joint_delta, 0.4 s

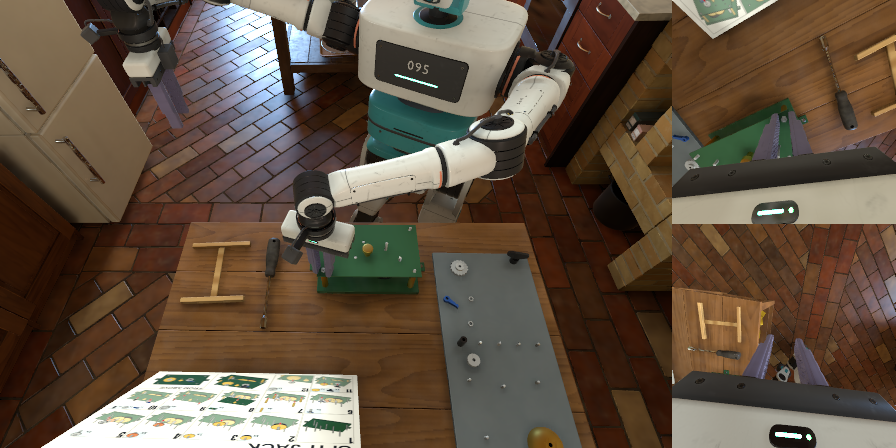R joints 132 62 -112 81 -74 108 -101, 450 -441 280, 0 0 -100, -88 -48 0, 40. L joints 101 -2 -108 53 -70 83 64, 553 -14 100, 0 0 -100, 20 -98 0, 18. Torso joints 373. Base. Camera 844 210 812, -47 -30 -83, -49 87 -3

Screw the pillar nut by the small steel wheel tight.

L515495468501534485983500
